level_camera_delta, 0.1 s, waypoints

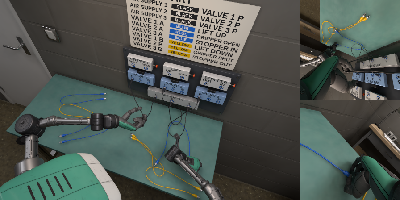R 203 1103 373, 0 100 -1, 100 0 -9, 12, tips 17 28 106, 17 67 108, 6 43 74, -10 40 66, -21 39 59. L -46 834 541, 72 -2 69, -42 -81 41, 29, tips 15 -25 124, 24 -69 126, 7 -69 125, -10 -41 65, -22 -39 60. Base. Camera 1104, -1 80 59, 100 1 0

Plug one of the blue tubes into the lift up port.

R498506499500500500499t500501500i500499500m500500500r500500500l500500499 L499500499500499500501t500500500i500499500m499500501r500500500l500500500 B500500500
